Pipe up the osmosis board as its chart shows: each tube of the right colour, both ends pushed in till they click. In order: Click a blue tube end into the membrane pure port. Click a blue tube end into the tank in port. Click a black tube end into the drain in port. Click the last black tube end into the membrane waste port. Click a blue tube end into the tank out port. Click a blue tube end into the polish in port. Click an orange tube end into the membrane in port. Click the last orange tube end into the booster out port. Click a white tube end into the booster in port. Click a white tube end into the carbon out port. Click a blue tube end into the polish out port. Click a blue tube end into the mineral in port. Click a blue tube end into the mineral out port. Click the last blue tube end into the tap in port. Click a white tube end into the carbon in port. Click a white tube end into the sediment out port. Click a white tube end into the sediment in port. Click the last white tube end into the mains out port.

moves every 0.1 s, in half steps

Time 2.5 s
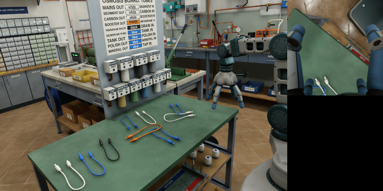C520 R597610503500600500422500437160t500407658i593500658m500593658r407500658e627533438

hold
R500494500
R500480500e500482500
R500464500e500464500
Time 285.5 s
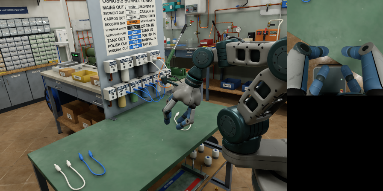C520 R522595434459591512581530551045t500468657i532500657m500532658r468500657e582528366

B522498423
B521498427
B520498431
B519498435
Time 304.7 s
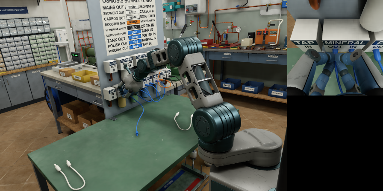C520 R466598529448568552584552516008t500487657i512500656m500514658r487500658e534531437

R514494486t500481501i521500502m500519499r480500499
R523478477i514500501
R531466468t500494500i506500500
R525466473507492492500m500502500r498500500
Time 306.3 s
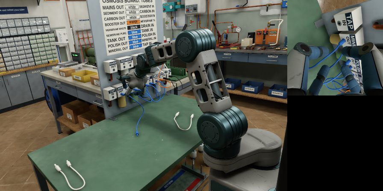C520 R476588515463568563543452577045t500468658i532500658m500532658r468500658e538524416

R501506485527460450500e493506485
R503506486525460449500
R504508484525460449500
R504510484523460449500
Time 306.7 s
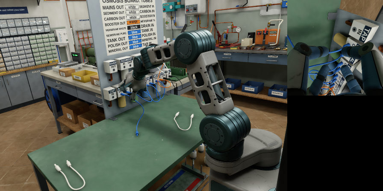C520 R476590512469569566498430572045t500468658i532500658m500532658r468500658e537524413

R504510484521460448500
R502508482519460447500
R502512484519458447500
R502514484517458447500
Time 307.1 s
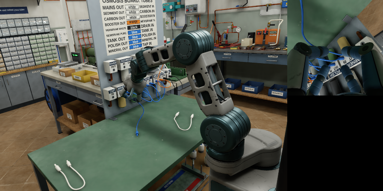C520 R477592508475569568451431553045t500468658i532500658m500532658r468500658e536524411

R502514482517460447500
R503516480515460446500
R504518478513458445500
R504524478503462446500
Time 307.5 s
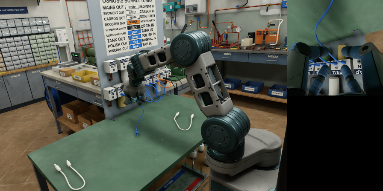C520 R478595504482570569416453526045t500468658i532500658m500532658r468500658e534525409

R502528475490468450500
R501530475471486464500
R502528477454506479500
R502528482443520486500e458526564
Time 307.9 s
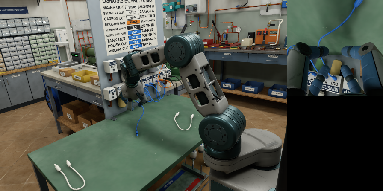C520 R479602498495585553404482520045t500468658i532500658m500532658r468500658e528527414

R501528485438524488500
R500528487436524490500
R501528492435522491500
R501526496443520492500
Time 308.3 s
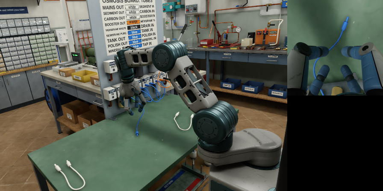C520 R479608494508599511408503539045t500468658i532500658m500532658r468500658e519534433

R501520496453516494500
R501514498463512495500
R504512501469510497500e480592544
R506516502467510497500e472606554
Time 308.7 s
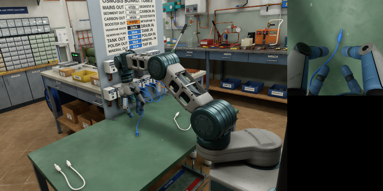C520 R480611492512598483412519544045t500468658i532500658m500532658r468500658e515547447

R503522499460510498500e473598569
R502526501463510497500e481564572
R501522503469508497500e488542562
R502512501481504500500e494526540
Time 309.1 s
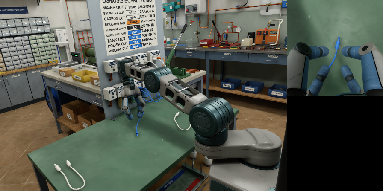C520 R480616492512590458415532543045t500468658i532500658m500532658r468500658e511562460

Re498510518
hold
hold
R503516486498510499500t500504500i496500500m500496500r504500500
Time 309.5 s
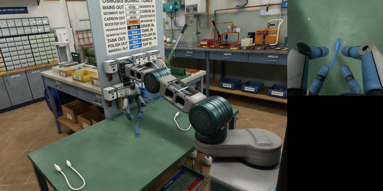C520 R480616492512589455416533542045t500468658i532500658m500532658r468500658e511563462

R504534472496518499500t500505500i495500500m500495500r505500500e497504478
R504546465496522499500t500505500i495500500m500495500r505500500
R505548474496520499500t500502499i497500499m500497499r503500499
R504550484498514499500t500505498i492500497m500492497r508500497
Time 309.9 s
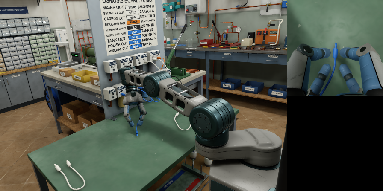C520 R481625485505587452423534553035t500473657i527500657m500527657r473500658e510567458

R501546492t500502499i497500499m500497499r503500499
R501532496t500504499i494500498m500494498r506500498
R501514503t500502502i499500502m500499502r501500502
R501508504t500502501m500500502r500500502
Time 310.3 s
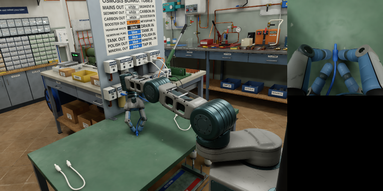C520 R481631485504587451424534555024t500477656i522500656m500520655r480500655e509572457

R499508504t500502501i499500501m500500502r500500502
R499508504t500505500i496500500m500499502r501500502
R501508504i495500500m500499502
R501508504t500505500m500499502r501500502
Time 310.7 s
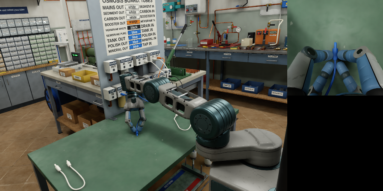C520 R481631485504587452424534555015t500481657i519500657m500516656r484500656e509572458

Rt500505500i496500500m500499502r501500502
R499508502t500505500i495500500m500498501r502500501
Rt500505500i495500500m500498501r502500501
Rt500505500i495500500m500497501r503500501
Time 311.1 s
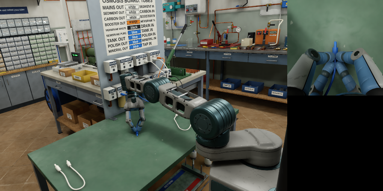C520 R481631486504587452424534555008t500487657i514500657m500514657r486500657e509572458

Rt500505500i495500500m500502501r498500501
R501504498t500506500i495500500
R501498496t500506499i494500499m500502500
R503486492i498500499
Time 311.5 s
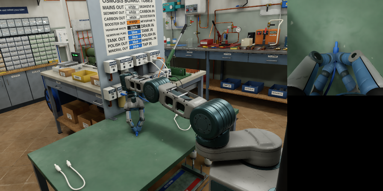C520 R481631486504587451424534555005t500491659i512500659m500515657r485500657e509572458

R502476490t500506497i492500496m500493498r506500498
R502470490t500508496i488500494m500489496r511500496
R501468492t500509495i487500493m500488495r512500495
R501472492t500509495i486500493m500488494r512500494
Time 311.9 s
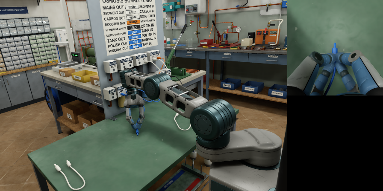C520 R481625484504587451424534555002t500492659i511500658m500513657r487500657e510567456

R501478492t500510494i485500492m500488493r513500493
R501488496t500511494i484500491m500487493r514500493
Ri484500491m500486493r514500493
Rt500511494
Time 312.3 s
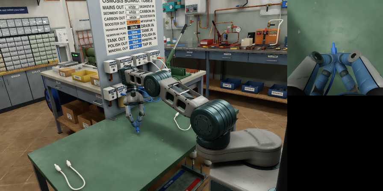C520 R481622483504587451424534555001t500492658i511500658m500512657r487500657e511564455

hold
hold
hold
hold
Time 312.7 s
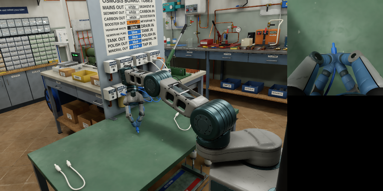C520 R481622483504587451424535555001t500492658i511500658m500512657r487500657e510564455

Re504512495
hold
R506494494498502499500
R521482484497502497500
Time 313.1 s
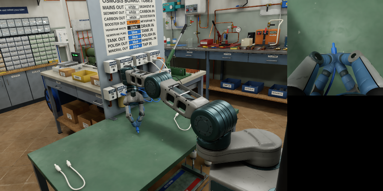C520 R482622482504587451424535555001t500492658i511500658m500512657r487500657e511565454

R535474474498500493500
R543472469508498490500
R540474472523490489500
R526476482542478490500
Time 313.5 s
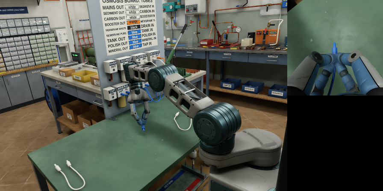C520 R490617477510590457425535556001t500492658i511500658m500512657r487500657e516554445

R511478493555476490500
R500482500564486489500e523402402
R496482505565498491500
R495482507560510498500
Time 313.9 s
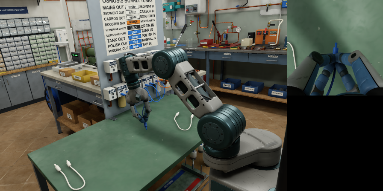C520 R491613478519598498421517560001t500492658i511500658m500512657r488500657e520537425

R495482509553520506500
R494482511548526515500
R491484512543530522500
R488484515541534528500
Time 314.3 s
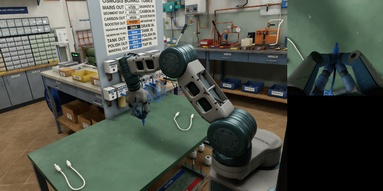C520 R489610481513595528433487573001t500492658i511500658m500512657r488500657e526534411

R488484517536538534500
R487484519532540541500
R486484521527542548500
R486484521522542551500
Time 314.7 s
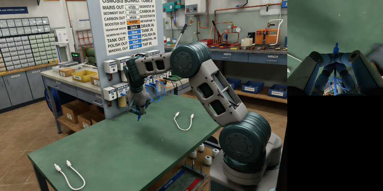C520 R486606485498588548465454582001t500492658i511500658m500512657r488500657e533532403

R484484520517542553500
R484484522512542555500
R484486522506542555500
R484486522501540556500e524502498
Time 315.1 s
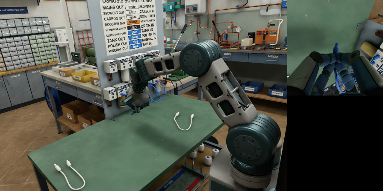C520 R483603490483579558511443581001t500492658i511500658m500512657r487500657e539531401

R482486521499540557500e521508501
R483484524497540556500
R482486526491538554500
R480488525487538555500
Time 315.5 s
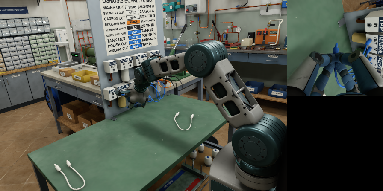C520 R479600495470572563554459573001t500492658i511500658m500512657r487500657e543532402

R480486525483538553500
R480486525479538552500
R480488527475538551500
R478488526473538550500
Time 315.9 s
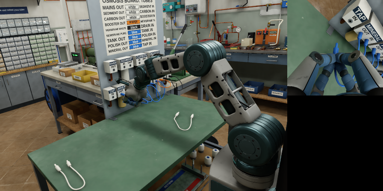C520 R474597500461568562582495556001t500492658i511500658m500512657r487500657e543532405

R478488526472536549500
R477488528472536549500
R477490530470536549500e494516528
R475492529468534548500
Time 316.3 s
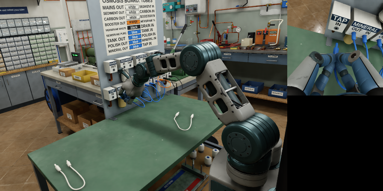C520 R469594506454566559589536529001t500492658i511500658m500512657r487500657e541534411

R475496529473528539500
R469496532486514521500
R472500526497504508500
R486500514
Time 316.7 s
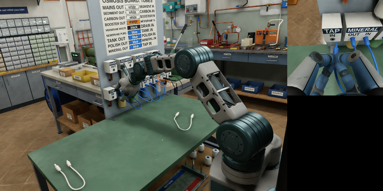C520 R463594512450565557583554512000t500492658i511500658m500511657r487500657e537537417

R499500504
R502496501500500500500
hold
hold
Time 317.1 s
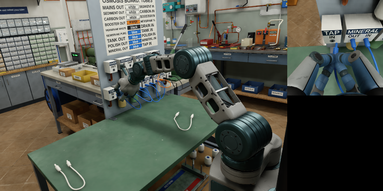C520 R462594512450564558583554512000t500492658i511500658m500511657r487500657e537537418

R500500500
R497502501498498499500
R492504504497492497500
R490506505494486494500
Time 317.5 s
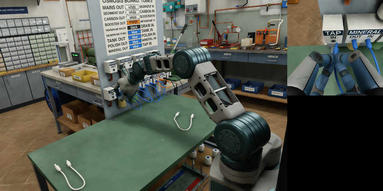C520 R461594513449566555584553515000t500492658i511500658m500511657r487500657e536538419

R489506507493482491500
R492504510492484493500
R492504510493486495500
R493504508495490496500
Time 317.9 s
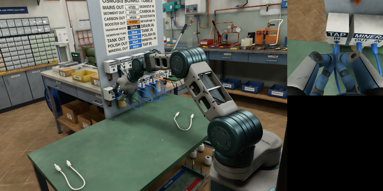C520 R459596514447571546584550521000t500492658i511500658m500511657r487500657e535539425

R495506507
R495506507
R496508505
R496508505
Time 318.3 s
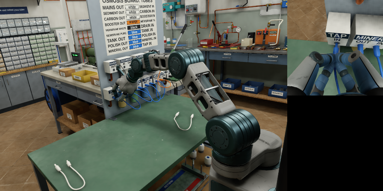C520 R458597515447572544584549522000t500492658i511500658m500511657r487500657e533540428

R496504505
hold
R497498501
R497498501
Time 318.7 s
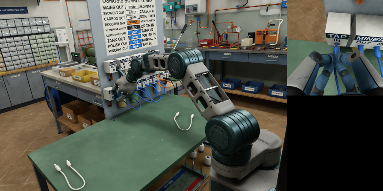C520 R458597516447572544584549522000t500492658i511500658m500512657r487500657e533540428

hold
hold
hold
R497498503
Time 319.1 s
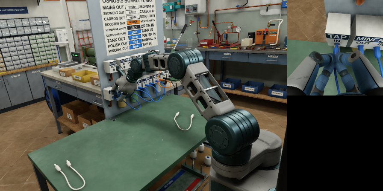C520 R458597516447572544584549522000t500492658i511500658m500512657r487500657e533540428

R495496507
R493498508
R490500509m500488493
Rt500505496i490500494m500492495r509500495
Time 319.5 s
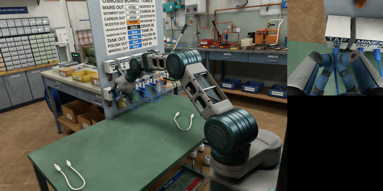C520 R457597517447572544584549521001t500492658i511500658m500512657r487500657e532541430

R496500505t500496498i500500497m500501498r500500498
Rt500488500i508500499m500507500r494500500
Rt500490500i508500500m500508501r493500500
Rm500507501r494500500
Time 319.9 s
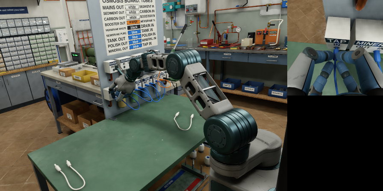C520 R456597517447572544584549522017t500482657i517500657m500518657r482500657e532541430

Rm500504501r497500500
Rm500501500
Rm500499500r501500500
R501504498501506503500
R501508498504510506500
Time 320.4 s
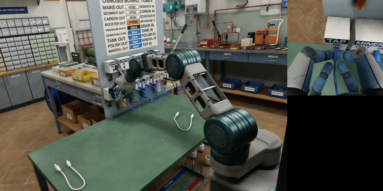C520 R456597518447571546584550520020t500481657i519500658m500520657r480500657e532541429

R499510496506512506500
R501510498505512504500
R501506498
hold
